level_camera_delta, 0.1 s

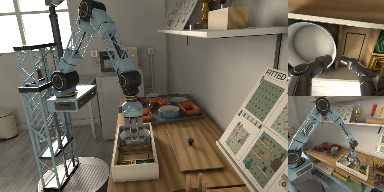R -81 505 981, -1 100 -4, 10 -4 -99, 18, tips 0 -21 176, 30 123 158, 0 19 178, -30 124 157. Camera 604, -2 30 95, 100 6 0

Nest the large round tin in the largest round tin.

R498484482497500500520t500489500i500502498m500511500r500500500
